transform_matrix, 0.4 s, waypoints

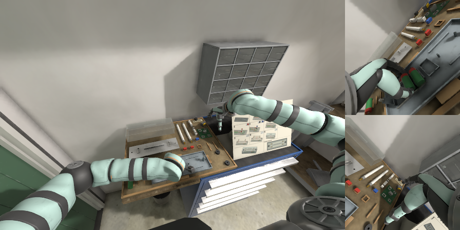R 449 -337 1188, 0 0 -100, 100 0 0, 81, tips 13 -10 103, 20 89 104, 5 90 105. L 368 -84 1020, 1 0 -100, -100 1 -1, 37, tips 13 -13 104, 20 -63 105, 6 -63 105. Base. Head -14 38. Camera 78 -24 1580, 76 -19 -62, -24 -97 0
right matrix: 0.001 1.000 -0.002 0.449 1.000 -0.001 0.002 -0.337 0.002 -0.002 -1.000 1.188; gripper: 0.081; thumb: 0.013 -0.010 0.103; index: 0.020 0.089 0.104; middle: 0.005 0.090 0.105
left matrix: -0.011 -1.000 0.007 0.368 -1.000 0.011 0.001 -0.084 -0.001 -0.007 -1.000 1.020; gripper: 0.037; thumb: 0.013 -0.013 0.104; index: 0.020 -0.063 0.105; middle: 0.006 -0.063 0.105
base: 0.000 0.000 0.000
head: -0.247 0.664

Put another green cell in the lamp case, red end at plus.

right matrix: 0.001 1.000 -0.003 0.449 1.000 -0.001 0.002 -0.337 0.002 -0.003 -1.000 1.188
left matrix: -0.011 -1.000 0.007 0.368 -1.000 0.011 0.000 -0.084 0.000 -0.007 -1.000 1.011; gripper: 0.022; thumb: 0.014 -0.028 0.102; index: 0.019 -0.055 0.104; middle: 0.005 -0.055 0.103
